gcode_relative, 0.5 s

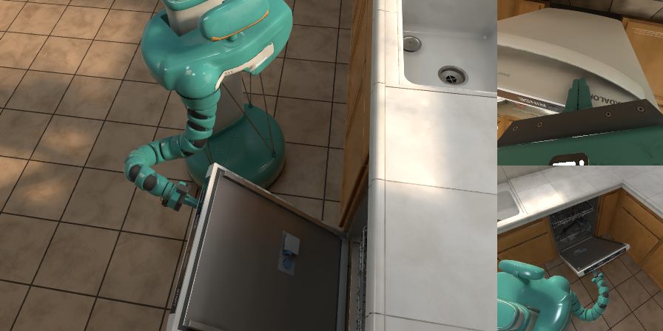R 421 -392 554, 78 53 -34, -63 65 -42, 0. Camera 1096 -596 1925, -45 28 -85, 57 82 -4

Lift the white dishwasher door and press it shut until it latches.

G91 G1 X61.1 Y58.7 Z92.2 A-1.8 B-5.3 C5.1 S5.0
